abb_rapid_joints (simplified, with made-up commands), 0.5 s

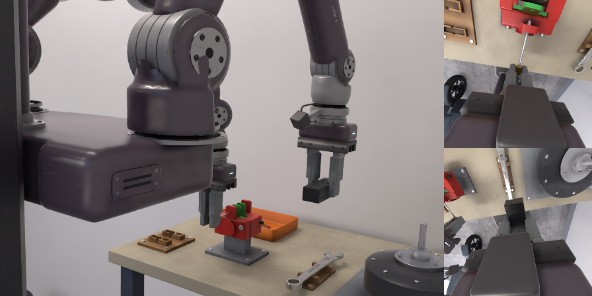R joints 10 18 38 96 1 28 -11, 412 -251 212, 1 1 -100, 1 -100 -1, 31. L joints -33 32 49 78 0 21 34, 379 -18 109, 1 0 -100, 0 -100 0, 12. Torso joints 820. Base. Camera -443 -603 427, 81 56 -16, 57 -82 4
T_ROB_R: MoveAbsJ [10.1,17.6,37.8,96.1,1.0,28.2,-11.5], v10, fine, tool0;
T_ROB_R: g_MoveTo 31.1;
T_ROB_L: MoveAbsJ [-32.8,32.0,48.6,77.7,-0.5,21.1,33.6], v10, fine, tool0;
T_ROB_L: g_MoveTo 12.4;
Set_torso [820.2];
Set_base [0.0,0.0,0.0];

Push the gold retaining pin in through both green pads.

T_ROB_R: MoveAbsJ [10.0,17.8,37.7,95.9,1.0,28.3,-11.4], v10, fine, tool0;
T_ROB_R: g_MoveTo 0.1;
T_ROB_L: MoveAbsJ [-29.9,36.6,44.9,72.0,0.0,24.6,30.2], v80, fine, tool0;
T_ROB_L: g_MoveTo 0.0;
